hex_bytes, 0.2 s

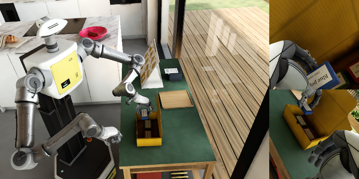R -177 979 778, 0 100 0, 85 0 52, 30, tips 15 28 134, 26 73 135, 6 74 135, -11 43 71. L 14 1022 1047, 0 100 1, -100 0 -4, 43, tips 14 -20 134, 26 -80 135, 7 -80 135, -11 -47 60. Base. Camera 1967, -3 61 79, 100 5 0

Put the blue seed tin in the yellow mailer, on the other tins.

800808801800800800B6C8008008008008008008008008008008008009997D78087FC81384EBA5800800800800800800800800800800800800800800800
